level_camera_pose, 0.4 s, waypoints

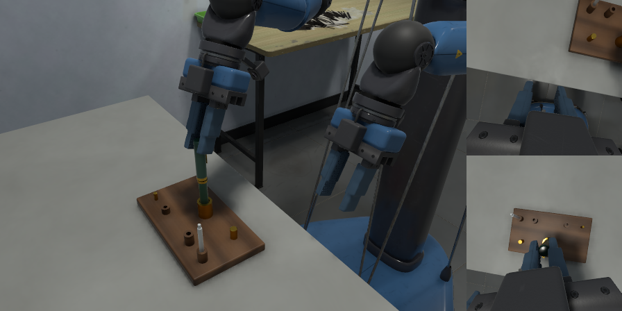R -61 313 522, -27 90 -34, -78 0 63, 16. L 146 374 463, -34 91 -24, -57 0 82, 36. Base. Camera 473, -2 54 84, 100 3 0
R485578381473590466422500563016 L537594366466591476443500582036 B500500500

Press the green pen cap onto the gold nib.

R485578380473590466422500563050 L537593366
